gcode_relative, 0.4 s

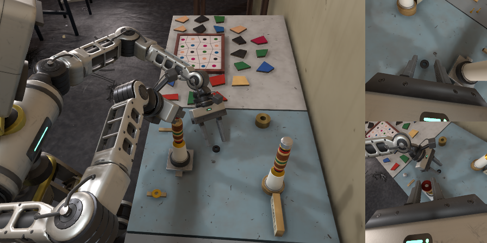R 416 164 234, 35 55 -76, 84 -54 0, 25. L 528 222 42, 32 -63 -71, -89 -46 0, 43. Base. Camera 535 -427 848, -12 66 -74, 99 11 -5

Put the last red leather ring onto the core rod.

T1 G91 G1 X0.2 Y-1.4 Z-16.2 A2.0 B-1.4 C0.0 S0.0
T2 G91 G1 X2.1 Y-3.1 Z-20.5
